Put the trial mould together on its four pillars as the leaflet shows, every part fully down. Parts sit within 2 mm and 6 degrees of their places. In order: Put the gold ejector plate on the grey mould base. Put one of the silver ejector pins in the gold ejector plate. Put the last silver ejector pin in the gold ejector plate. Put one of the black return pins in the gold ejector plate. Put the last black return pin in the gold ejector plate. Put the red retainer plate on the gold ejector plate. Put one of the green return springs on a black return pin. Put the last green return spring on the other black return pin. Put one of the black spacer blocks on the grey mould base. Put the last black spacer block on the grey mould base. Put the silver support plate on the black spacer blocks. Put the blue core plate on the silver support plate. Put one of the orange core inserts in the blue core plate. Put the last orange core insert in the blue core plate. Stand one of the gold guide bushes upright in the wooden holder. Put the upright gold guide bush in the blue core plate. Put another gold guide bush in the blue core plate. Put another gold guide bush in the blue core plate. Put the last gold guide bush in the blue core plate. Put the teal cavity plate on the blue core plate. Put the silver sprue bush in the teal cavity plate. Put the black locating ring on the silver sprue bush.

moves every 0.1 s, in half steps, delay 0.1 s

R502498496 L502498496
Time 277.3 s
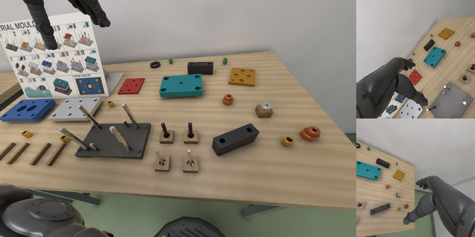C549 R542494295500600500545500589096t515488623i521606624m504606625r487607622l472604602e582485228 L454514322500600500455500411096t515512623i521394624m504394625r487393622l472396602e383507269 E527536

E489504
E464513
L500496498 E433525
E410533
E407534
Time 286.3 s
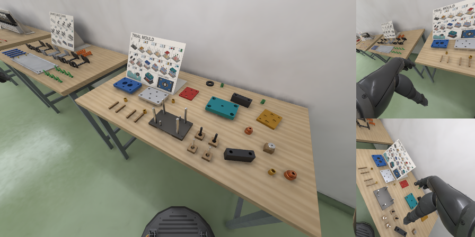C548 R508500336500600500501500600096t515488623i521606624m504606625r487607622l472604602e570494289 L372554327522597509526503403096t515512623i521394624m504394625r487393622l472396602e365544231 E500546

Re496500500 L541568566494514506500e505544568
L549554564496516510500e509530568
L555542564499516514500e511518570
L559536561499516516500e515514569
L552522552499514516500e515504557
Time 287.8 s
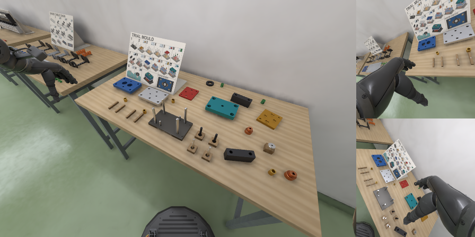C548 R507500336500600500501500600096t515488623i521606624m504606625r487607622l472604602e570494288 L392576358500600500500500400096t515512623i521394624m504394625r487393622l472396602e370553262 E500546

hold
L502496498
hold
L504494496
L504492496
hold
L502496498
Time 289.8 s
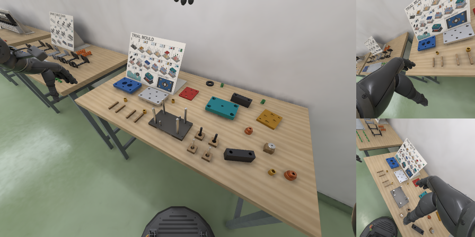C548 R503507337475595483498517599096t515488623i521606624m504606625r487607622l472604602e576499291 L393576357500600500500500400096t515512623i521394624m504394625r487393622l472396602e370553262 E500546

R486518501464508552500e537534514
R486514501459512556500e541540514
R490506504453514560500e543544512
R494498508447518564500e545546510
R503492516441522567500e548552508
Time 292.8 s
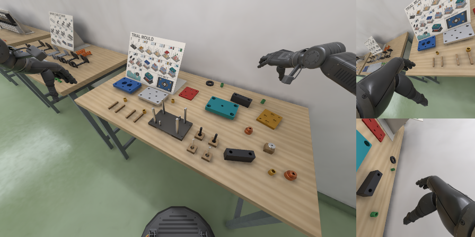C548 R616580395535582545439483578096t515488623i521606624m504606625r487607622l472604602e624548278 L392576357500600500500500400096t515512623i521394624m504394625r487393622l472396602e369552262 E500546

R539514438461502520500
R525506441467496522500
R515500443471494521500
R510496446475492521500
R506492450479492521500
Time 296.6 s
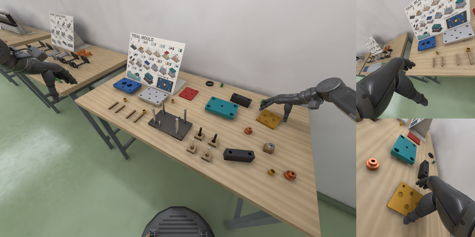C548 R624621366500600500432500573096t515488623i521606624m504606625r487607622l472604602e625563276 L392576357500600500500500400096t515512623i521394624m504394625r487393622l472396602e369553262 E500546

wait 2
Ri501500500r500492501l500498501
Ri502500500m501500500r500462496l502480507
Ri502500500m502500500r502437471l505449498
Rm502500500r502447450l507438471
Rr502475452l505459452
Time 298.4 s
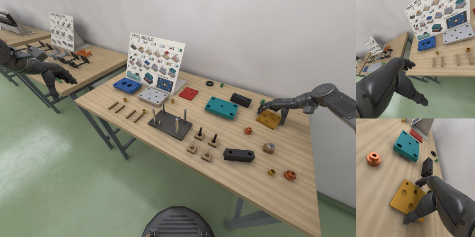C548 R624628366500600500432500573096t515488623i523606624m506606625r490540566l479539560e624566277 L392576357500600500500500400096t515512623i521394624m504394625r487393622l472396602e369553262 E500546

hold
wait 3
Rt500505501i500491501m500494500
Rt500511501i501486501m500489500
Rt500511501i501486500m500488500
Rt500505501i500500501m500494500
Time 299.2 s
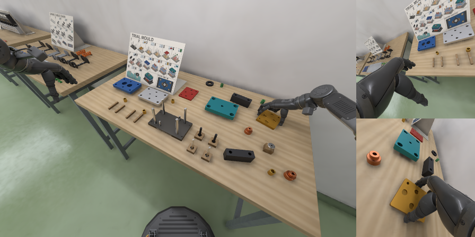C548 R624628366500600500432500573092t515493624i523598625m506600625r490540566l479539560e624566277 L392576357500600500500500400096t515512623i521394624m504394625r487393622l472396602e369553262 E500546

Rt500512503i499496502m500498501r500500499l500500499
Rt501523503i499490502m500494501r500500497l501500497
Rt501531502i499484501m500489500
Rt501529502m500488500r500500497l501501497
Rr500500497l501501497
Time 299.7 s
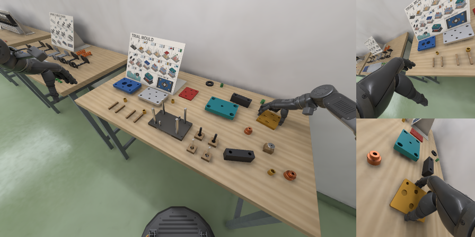C548 R624628366500600500432500573088t515495625i524597626m506598626r490540563l479539557e624566277 L392576357500600500500500400096t515512623i521394624m504394625r487393622l472396602e369553262 E500546

hold
Rr500500497l500500498
hold
Rt502529502r500501497l500500498
hold
R498496498
R498492498r500501499l500501499
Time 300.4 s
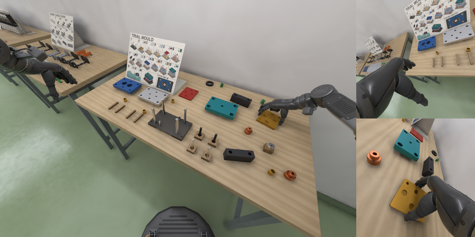C548 R624628366500600500432500573088t515495625i524597625m506598626r490541558l479540553e624566277 L392576357500600500500500400096t515512623i521394624m504394625r487393622l472396602e369553262 E500546

R500480498
R500466498e508478496
R498442498r500501499l500501499
R488422497
R458420498500498500500
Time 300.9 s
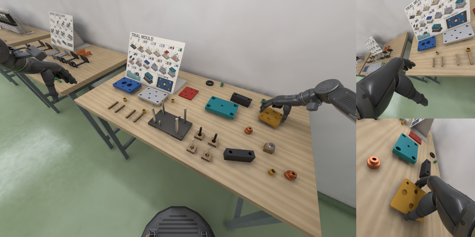C548 R624621365500600500432500573088t516495625i524598625m506598626r490542556l478541551e625562276 L392576357499600500500500400096t515512623i521394624m504394625r487393622l472396602e369552262 E500546

R424434497500496500500
R396454497500494500500
R386464495500494500500
R384470495500492500500e500484500
R382472495500492500500e494484510
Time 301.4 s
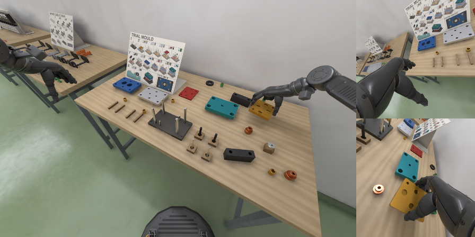C548 R603608364500600500429500570088t516495625i524598625m506598626r490542556l478542551e628557273 L392576357500600500500500400096t515512623i521394624m504394625r487393622l472396602e369552262 E500546

R382474495500492500500e491486516
R382474495500494502500e487490523
R384474495500494502500e483490529
R382472495500492502500e479488533
R382472495500492500500e472486543
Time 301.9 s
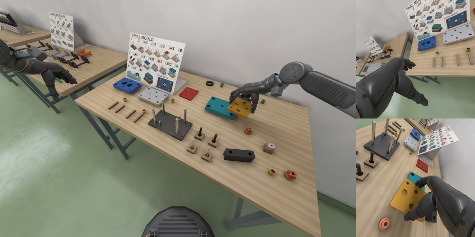C548 R574603363500600500425500566088t516495625i524598625m506598626r490542556l478542551e625554277 L392576357500600500500500400096t515512623i521394624m504394625r487393622l472396602e369553262 E500546

R384472495500492500500e468486546
R382472495500494500500e462484550
R384474495500494502500e460484548
R384472495502492502500
R384472495502492500500
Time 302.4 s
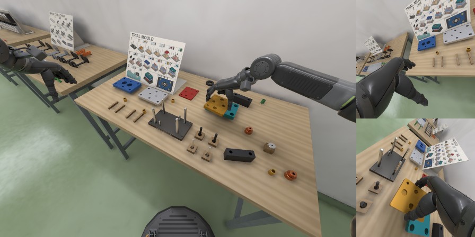C548 R545597361500600500421500561088t516495625i524598625m506598626r490542556l478542551e617551288 L392576357500600500500500400096t515512623i521394624m504394625r487393622l472396602e369553262 E500546

R384472495500492500500
R386474495500494500500e436480553
R386474495500494502500e434478549
R388474495502494500500e428478547
R392480495500494500500e426486543
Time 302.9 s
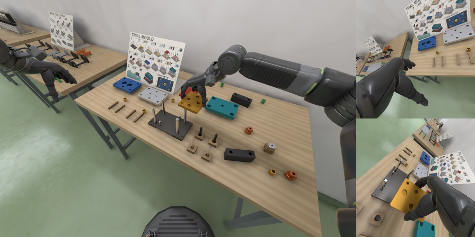C548 R516592359500600500417500556088t516495625i524598625m506598626r490542556l478542551e602546300 L392576357500600500500500400096t515512623i521394624m504394625r487393622l472396602e369552262 E500546

R396492495500494500500e422492542
R412518494500494502500e433506533
R434542497e449518524
R460556498502498502500
R480564497
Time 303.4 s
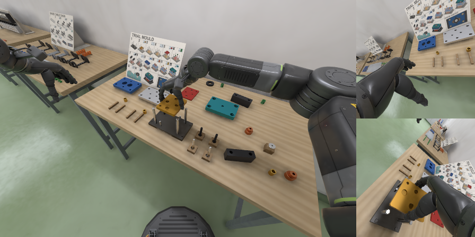C548 R494596358500600500415500553088t516495625i524598625m506598626r490542556l478542551e585546308 L393576357500600500500500400096t515512623i521394624m504394625r487393622l472396602e370552262 E500546

R494560496
R500558496
R502554498500498500500
R500546498
R502534498e492514502
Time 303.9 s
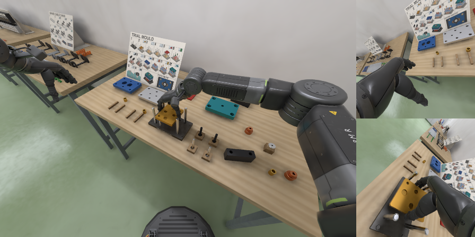C548 R492611358500600500414500552088t516495625i524598625m506598626r490542556l478542551e583554309 L393576357500600500500500400096t515512623i521394624m504394625r487393622l472396602e369552262 E500546

R502520498t501527502i498484502r499501500
hold
hold
R502496498
hold
hold
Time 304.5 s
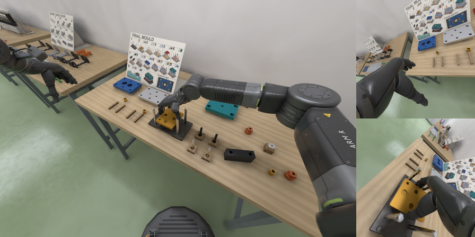C548 R492616358500600500414500552088t516495625i523598626m506598626r490543556l478542551e582557310 L392576357500600500500500400096t515512623i521394624m504394625r487393622l472396602e369553262 E500546

hold
hold
R504496498
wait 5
Rt500527501i500484501
hold
hold
R502500498
R502504496
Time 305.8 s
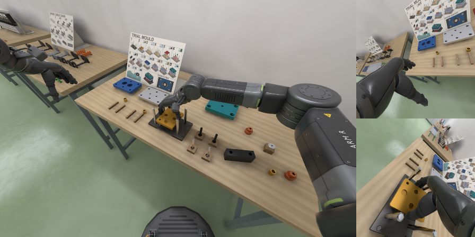C548 R493616358500600500414500552088t516495625i524597625m506598626r490543556l478542551e582557310 L393576357500600500500500400096t515512623i521394624m504394625r487393622l472396602e369553262 E500546

R502512496500500498500
R502518496
R502524498
R502526498
R502524498
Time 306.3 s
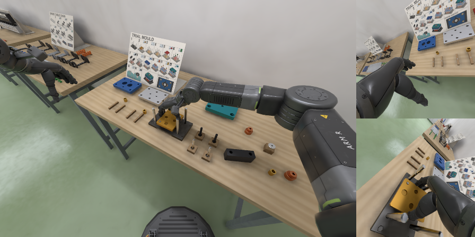C548 R493620358501600500414501552088t516495625i524597625m507598626r490543556l478542551e582559310 L393576357500600500500500400096t515512623i521394624m504394625r487393622l472396602e370553262 E500546

R502518498
hold
R502500498
hold
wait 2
R502498498t500514502i499492501m500494500
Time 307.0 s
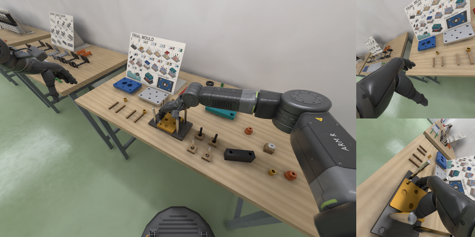C548 R493624358501600500414501552088t516495625i524597625m506598626r490543556l478542551e581561310 L392576357500600500500500400096t515512623i521394624m504394625r487393622l472396602e369553262 E500546

Rt501500500i500499500m500499500
Rt500499500i500501500m500501500
Rt500499500i500502500m500502500
Rt500499500i500502500m500502500
Rt500498500i500502500m500503500
Rt499496499i500506499m500506500r500498503l500499503
Rr500497504
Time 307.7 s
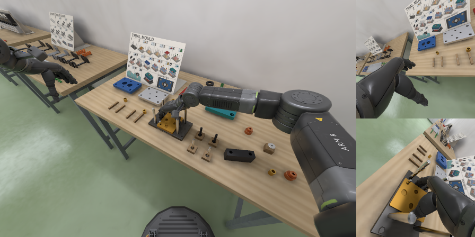C548 R493624358501600500414501552096t516491624i524601625m507602626r490543556l478542551e581561310 L392576357500600500500500400096t515512623i521394624m504394625r487393622l472396602e369553262 E500546

Rr500498507l501498506
hold
Rr500500504l500500503
Rl500500502
Rr500500502
hold
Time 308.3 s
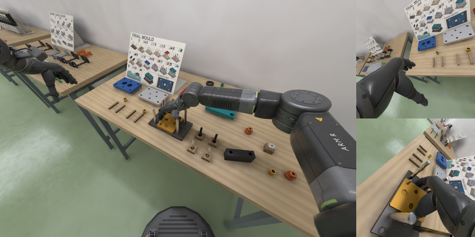C548 R493624358501600500414501552096t515488623i524606624m507606626r490540564l478540558e581561310 L392576357500600500500500400096t515512623i521394624m504394625r487393622l472396602e369553262 E500546

Rl501500501
hold
R502490498
R502478498
R502460498
R502450498
R502454498e502472502
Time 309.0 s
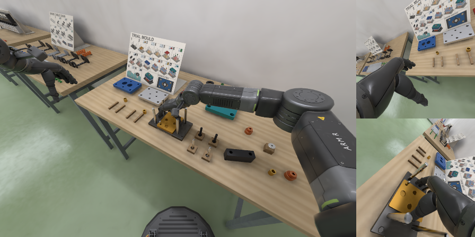C548 R493621358501600500414501552096t515488623i524606624m507606626r490540566l479539559e582560310 L392576357500600500500500400096t515512623i521394624m504394625r487393622l472396602e369553262 E500546

R502468498
hold
hold
hold
hold
Ri498500500m499494500
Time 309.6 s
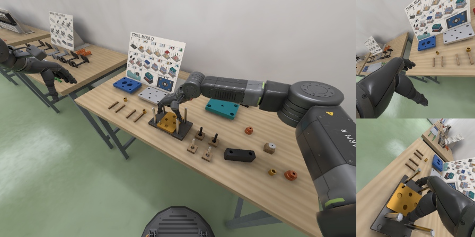C548 R493614358501600500414501552096t515488623i524606624m507606626r490540566l479539559e582555310 L392576357500600500500500400096t515512623i521394624m504394625r487393622l472396602e369552262 E500546

Ri496500500m498470495
Ri493499500m499446475
Ri493499500m500449459
Ri497499500m499471459
R502496498i498501500m500491477
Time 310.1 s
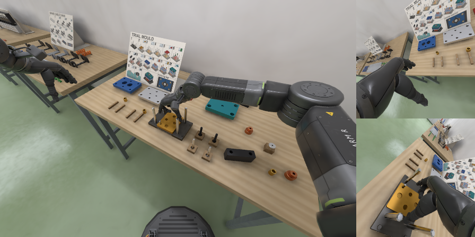C548 R493614358501600500414501552073t515488623i517605624m505548593r490540566l479539559e582555310 L392576357500600500500500400096t515512623i521394624m504394625r487393622l472396602e369552262 E500546

Ri499500500m501497492
Rm501499494
Rt500502501i499498501
R502490498t500508501i499493501
R504478498t500512501i499489501
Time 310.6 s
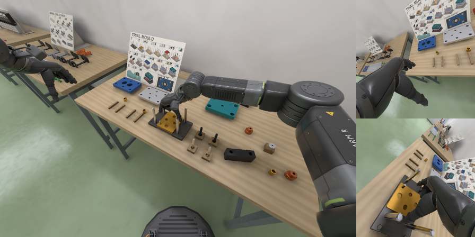C548 R493614357501600500414501552069t515489623i515604624m506543574r490540566l479539559e582555310 L392576357500600500500500400096t515512623i521394624m504394625r487393622l472396602e369552262 E500546

R506452494t500513501i500487501
R511432485500502500500i500488500
R527420467500506500500i500488500
R544424448500508502500t500503498i500489500e555454473
R561442429500510502500t500508499i500488500e572454461
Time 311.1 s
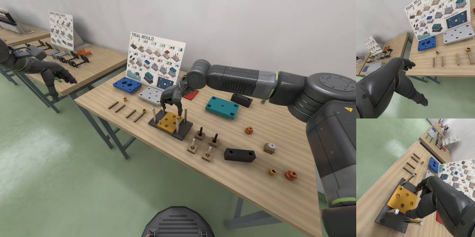C548 R496600354501600500416501554045t515504625i515584625m506543574r490540566l479539559e586549308 L393576357500600500500500400096t515512623i521394624m504394625r487393622l472396602e370552262 E500546

R570464417500512500500t500510500i500488500e580470452
R572480413500514500500t500511500i500488500e582484446
R572482411500514500500t500511500i500494500e575486442
R574484411498514500500t500510500i500496500
R574484411498514500500t500510500
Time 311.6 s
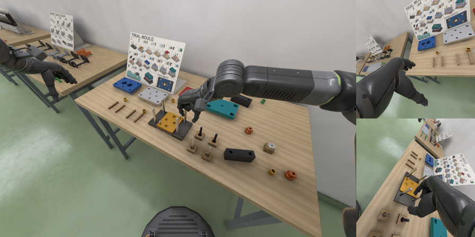C548 R513593335500600501422499563022t515519625i515568626m506543574r490540566l479539559e606542297 L392576357500600500500500400096t515512623i521394624m504394625r487393622l472396602e369553262 E500546

R574488411498514500500t500505499i501490498
R570496417500514500500t500501500i500499500
R561520427498512500500t500503499i500498499
R547544442498510500500t501513497i501491497m500500498r500500498l500500498
R530562463t500501500i500502500m500500501r501500500l500499500
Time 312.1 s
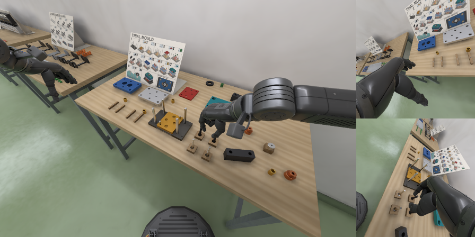C548 R530593316499600501430499571012t515526624i516563625m506543574r490540566l479539559e623543280 L392576357500600500500500400096t515512623i521394624m504394625r487393622l472396602e369553263 E500546

R515560483t500501500i500500501m500500501 L502498500
R506546496t499495502i499508502r500500501l500500501e502514498
R502526498
R500510500
hold
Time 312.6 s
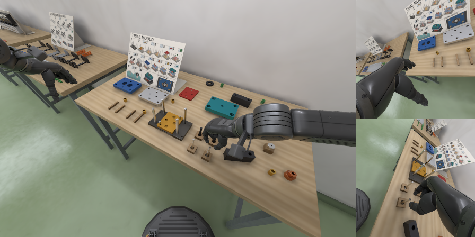C548 R533605313500600500431500572012t515528625i515566625m506543574r490540566l478539559e626549276 L392576357500600500500500400096t515512623i521394624m504394625r487393622l472396602e369553262 E500546

hold
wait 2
R502508498
R502518498502500498500
R502530500
R500534500
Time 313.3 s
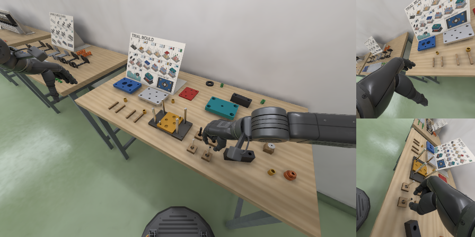C548 R533607313500600501431500572012t515527625i515566625m506543574r490540566l478539559e626550276 L392576357500600500500500400096t515512623i521394624m504394625r487393622l472396602e369553263 E500546

R500530500
R500520498
R502510500
hold
hold
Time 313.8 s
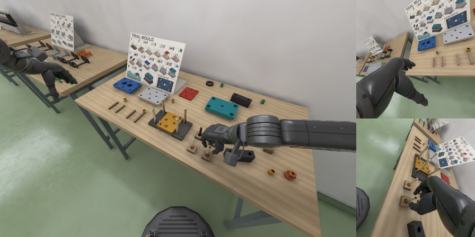C548 R532613313501600501431500572012t515527625i515566625m506543574r490540566l478539559e626553277 L392576357500600500500500400096t515512623i521394624m504394625r487393622l472396602e369553262 E500546

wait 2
Rt500507500i500495500
hold
Rt500506500i500495500
Rt500506500i500495500
Rt500505500i501495500
Rt500505500i501495500
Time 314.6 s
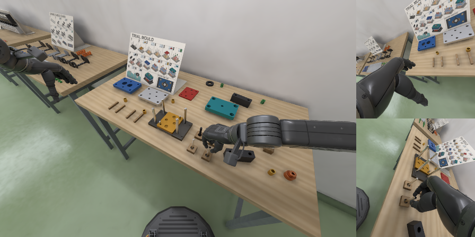C548 R533613313501600501431500572002t515535625i515561626m506543574r490540566l478539559e626554277 L392576357500600500500500400096t515512623i521394624m504394625r487393622l472396602e369553262 E500546

Rt500506500i501494500
Rt500504498i500496498
Rt501508497i501492497m500500498r500500498l501500498
Rt501512495i502489495m500500497r500500497
Rm500500497l501501497
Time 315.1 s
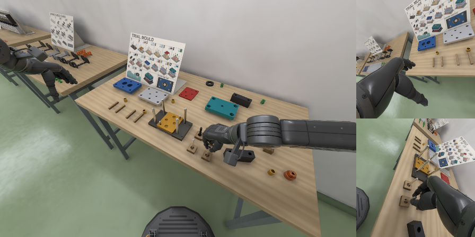C548 R533613313501600501431500572000t515538625i516557625m506543574r490540565l479539559e626554277 L392576357500600500500500400096t515512623i521394624m504394625r487393622l472396602e369553263 E500546

Rt501512496i502489496m500500497r500500497
Rm500500497r500500497l501500498
Rm500500497l500500498
Rt502512496m500500497r500500497l500500498
hold
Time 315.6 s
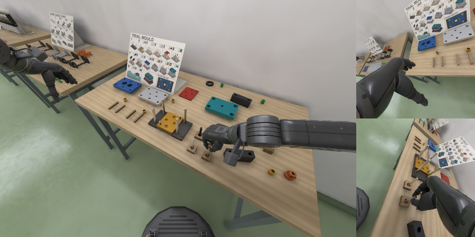C548 R533613313501600501431500572000t515539624i516557625m506544569r490540561l479540555e626554277 L392576357500600500500500400096t515512623i521394624m504394625r487393622l472396602e369553262 E500546

R502490498m500500497r500501497l500501498
R502476498
R502450498m500500497r500501498l500501498
R498426502
R489408515
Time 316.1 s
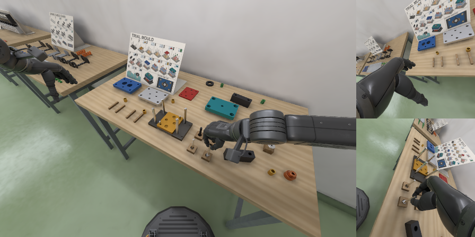C548 R533607313500600501431500572000t515539624i516557625m507544565r490541557l478541552e626552276 L392576357500600500500500400096t515512623i521394624m504394625r487393622l472396602e369553262 E500546

R477402529m500501498r499501499l500501499e479446529
R460412552e462446548
R447430570e445452565
R438452581
R434460585500500502500
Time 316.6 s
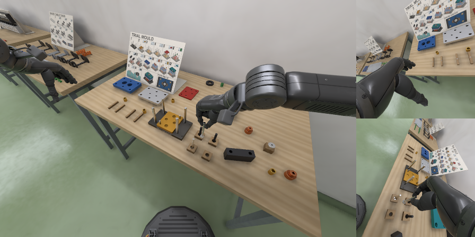C548 R523587324501600501431500572000t515539624i516557625m507545562r490542556l478542551e619540285 L392576357500600500500500400096t515512623i521394624m504394625r487393622l472396602e369553263 E500546

R434468585
R434468587
R436474585
R440488579e426494547
R449514568e438506539
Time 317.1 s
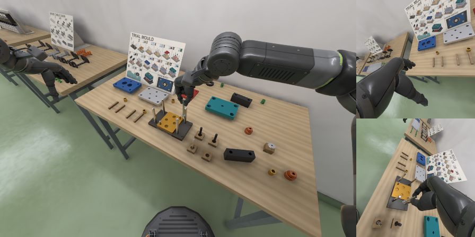C548 R508580343500600500431500572000t515539624i516557625m507545562r490542556l478542551e600536300 L392576357500600500500500400096t515512623i521394624m504394625r487393622l472396602e369553262 E500546

R462538554e447518532
R477558533e469530521
R491566516e487534513
R498562506e498532506
R502560500e496530506
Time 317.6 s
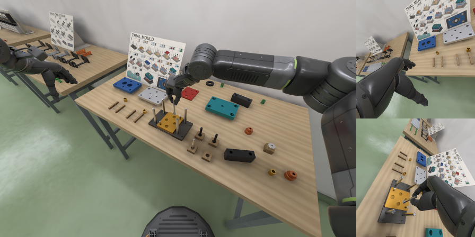C548 R498591354500600500431500572000t515539624i516557625m507545562r490542556l478542551e589540306 L393576357500600500500500400096t515512623i521394624m504394625r487393622l472396602e370553262 E500546

R502556496
R500548498
R502536498
R502520498
R504510498t503512496r500501500
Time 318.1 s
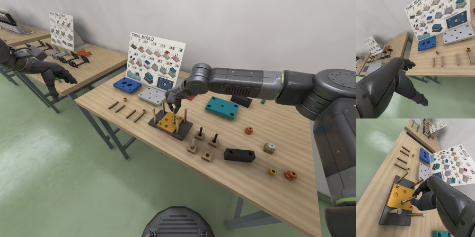C548 R498603355500600501431499572000t515539624i516557625m507545562r490542556l478542551e588547307 L392576357500600500500500400096t515512623i521394624m504394625r487393622l472396602e369552262 E500546

R502502498
hold
hold
hold
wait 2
R504498496502500502500
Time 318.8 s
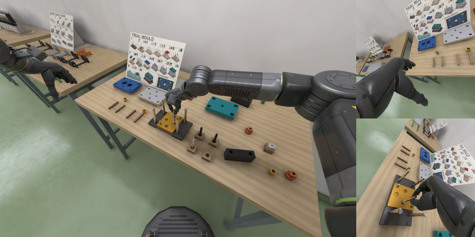C548 R498604355500600501431499572000t516539624i516557625m507545562r490543556l478542551e588547307 L392576357500600500500500400096t515512623i521394624m504394625r487393622l472396602e369552262 E500546

R504502496504500502500
R506508496506500502500
R504514496
R504516496
R502514498
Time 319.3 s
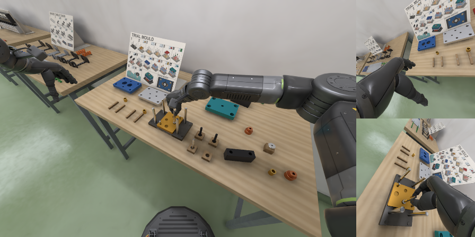C548 R498606354499600504431497572000t516539624i516557625m507545562r490543556l478542551e590549307 L393576357500600500500500400096t515512623i521394624m504394625r487393622l472396602e369552262 E500546

R502508498
hold
hold
hold
hold
Rt501506498i500494498
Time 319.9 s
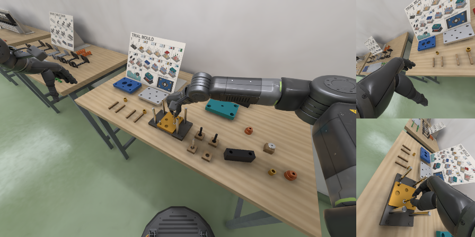C548 R498608354499600504431497572000t516539624i516557625m507545562r490543556l478542551e590550307 L392576357500600500500500400096t515512623i521394624m504394625r487393622l472396602e369552262 E500546

Rt500499500i500499500
Ri500501500
Rt500499500i500502500
Rt500498500i500502500
Rt500497500i500503500
Rt500492500i499507500m500499504r500499502l500498503
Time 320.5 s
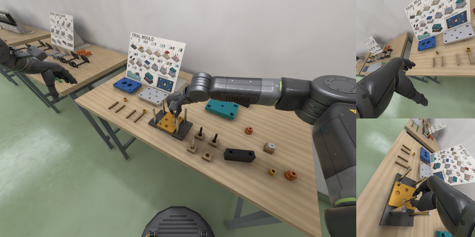C548 R498608354499600504431497572000t515537625i516559625m507545562r490543556l478542551e590550307 L392576357500600500500500400096t515512623i521394624m504394625r487393622l472396602e369552262 E500546

R502498498i499505500r500498506l500499503
Rm500499508r500500505l501498505
Rm500500505r500499503
Rr500500502l500500503
Rm500500502r500500502l500500503
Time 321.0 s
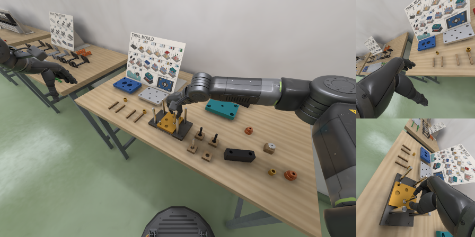C548 R498608354499600504431497572010t515529625i515565626m507543570r490541562l478540556e590550307 L393576357500600500500500400096t515512623i521394624m504394625r487393622l472396602e369552262 E500546

Rm500500502r500500502l500500502
Rm500500502r500500502
Rm499500502r500500502l501500501
Rm499500502r500500502
Rr500499501
R502496498t500498500i500501500r500499501l500499501
R502488498
R502476498
R506450492e506472496
